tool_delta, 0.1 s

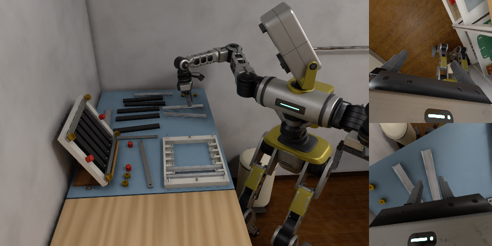R 29 730 1358, 20 98 -2, -10 0 -99, 40. L 501 596 664, 0 100 0, -71 0 71, 110. Base. Camera 818, 0 53 85, 100 0 0

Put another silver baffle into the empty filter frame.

R495500519 L500500500 B500500500
